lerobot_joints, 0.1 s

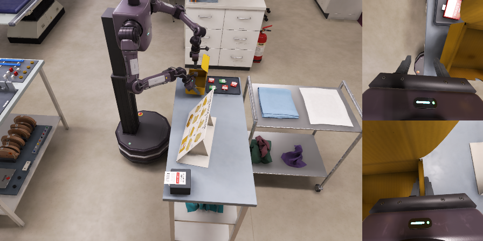R joints 6 28 -51 101 21 -58 37, 498 -102 878, 64 0 -77, 0 -100 0, 9. L joints 53 42 -72 97 -82 -30 140, 443 178 913, 6 1 -100, 4 -100 0, 60. Torso joints 859. Base. Camera 584 -1606 2181, -9 68 -73, 99 15 1
{"right_j1.pos": 5.8, "right_j2.pos": 27.7, "right_j3.pos": -50.6, "right_j4.pos": 101.3, "right_j5.pos": 20.9, "right_j6.pos": -57.6, "right_j7.pos": 37.1, "right_grip.pos": 8, "left_j1.pos": 53.0, "left_j2.pos": 42.1, "left_j3.pos": -72.0, "left_j4.pos": 96.8, "left_j5.pos": -82.4, "left_j6.pos": -30.1, "left_j7.pos": 140.0, "left_grip.pos": 55, "t1.pos": 858.6, "forward.pos": 0.0, "left.pos": 0.0, "turn_left.pos": 0.0}

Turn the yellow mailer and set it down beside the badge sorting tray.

{"right_j1.pos": 5.8, "right_j2.pos": 27.7, "right_j3.pos": -50.6, "right_j4.pos": 101.3, "right_j5.pos": 20.9, "right_j6.pos": -57.5, "right_j7.pos": 37.1, "right_grip.pos": 0, "left_j1.pos": 53.0, "left_j2.pos": 42.2, "left_j3.pos": -71.9, "left_j4.pos": 96.8, "left_j5.pos": -82.3, "left_j6.pos": -30.0, "left_j7.pos": 139.9, "left_grip.pos": 55, "t1.pos": 858.6, "forward.pos": -1.1, "left.pos": 10.5, "turn_left.pos": -1.4}
